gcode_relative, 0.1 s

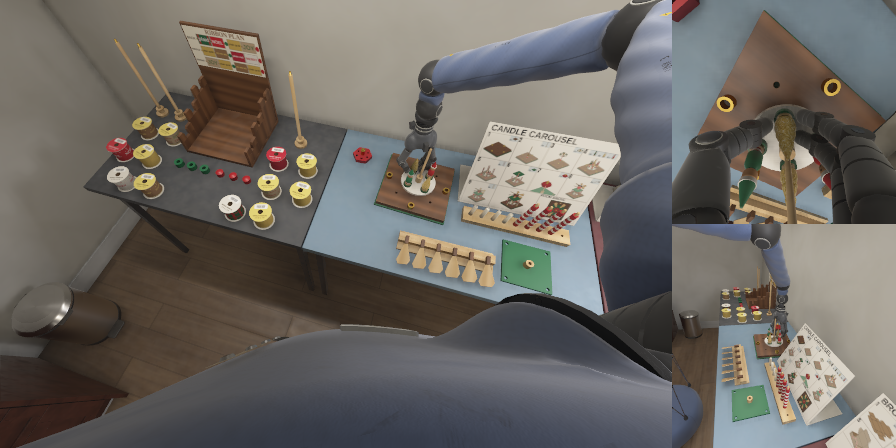R 800 -401 76, -8 -4 -100, 10 -99 4, 29, tips 0 -26 176, 15 25 178, -15 25 178. Base. Camera 124 -16 931, 48 -6 -88, -12 -99 0

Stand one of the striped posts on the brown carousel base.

G91 G1 X0.2 Y0.3 Z8.8 A0.0 B0.0 C0.0 S29.3
